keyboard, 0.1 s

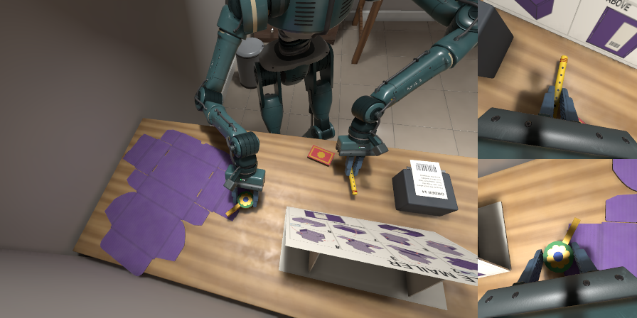R -68 674 209, -10 89 -45, -97 2 24, 55. L 275 677 294, -3 89 -46, -100 -1 5, 12. Base. Camera 726, -11 88 47, 99 13 0

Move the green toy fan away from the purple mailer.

R> d10 w16 x3 L> d15 f11 s2 x2
